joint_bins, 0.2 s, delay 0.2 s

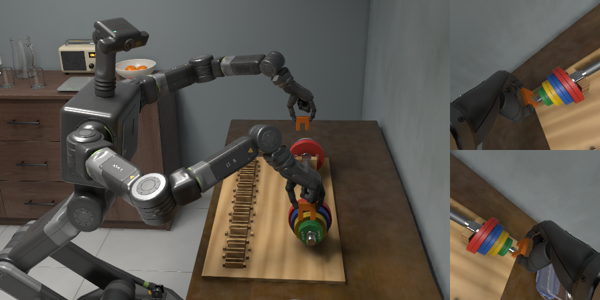R joints 93 46 -66 82 63 -77 32, 650 -283 196, 0 0 -100, 100 1 0, 22, tips 15 25 123, 14 79 124, 7 45 63, -10 43 56, -22 42 51. L joints 104 51 -83 81 72 -70 33, 644 318 198, -1 0 -100, -100 -1 1, 22, tips 15 -25 123, 14 -79 124, 6 -45 63, -10 -43 56, -22 -41 51. Torso joints 192. Base. Camera 615 -1563 951, -12 90 -42, 99 11 -3

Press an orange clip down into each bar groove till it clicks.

125 128 128 128 127 131 128 17 128 128 128 128 128 128 128 128 128 128 128 128 128 128 128 125 128 128 128 126 131 129 18 127 127 127 128 129 127 128 128 128 128 128 128 128 128 128 128 128 128 128
